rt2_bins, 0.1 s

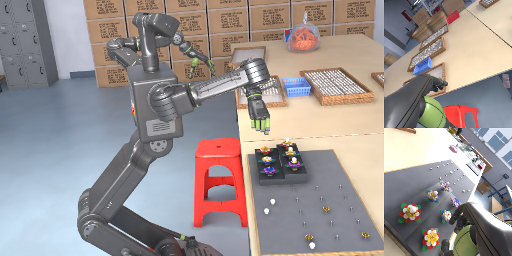R 428 -94 121, 0 0 -100, -6 -100 0, 20, tips 17 22 107, 17 71 108, 7 43 74, -10 40 66, -21 39 59. L 314 456 253, 0 0 -100, -100 0 0, 96, tips 15 12 123, 21 -106 124, 4 -106 125, -13 -107 122, -28 -104 102. Base. Camera -153 -1725 815, 17 92 -35, 97 -21 -9

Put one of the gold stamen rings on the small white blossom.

0 128 128 128 128 128 128 201 128 128 128 128 128 128 128 128 128 128 128 128 128 128 128 128 128 128 128 128 128 0 128 128 128 128 128 128 128 128 128 128 128 128 128 128 128 128 128 128
